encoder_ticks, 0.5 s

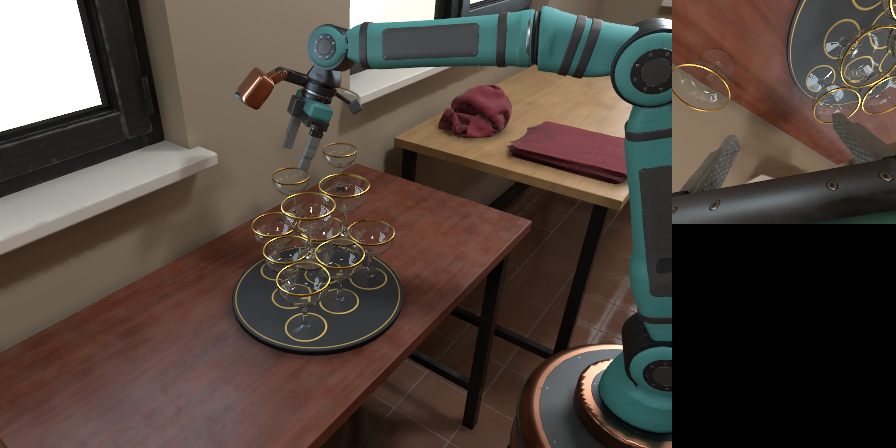R joints -27 12 85 16 67 -46, 733 410 985, 14 36 -92, -93 36 0, 110. Camera -98 1020 1428, 65 -56 -52, -66 -75 -1
1739,2184,3011,2235,2808,1526,110

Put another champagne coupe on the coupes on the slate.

1825,2257,2980,2266,2805,1392,110
